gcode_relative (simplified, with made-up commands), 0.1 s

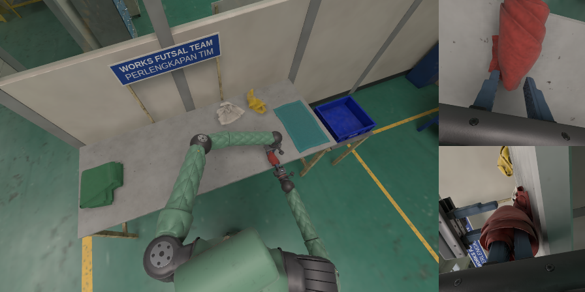R 735 -224 832, 90 43 -2, -3 2 -100, 8. L 789 -196 864, 0 0 -100, -43 90 0, 36. Base. Camera 151 -10 2160, 45 14 -88, 12 -99 -9

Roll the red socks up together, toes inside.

T1 G91 G1 X0.0 Y0.0 Z0.0 A0.0 B0.0 C0.0 S9.0
T2 G91 G1 X-7.3 Y-4.5 Z11.2 A-0.2 B0.7 C0.0 S35.9
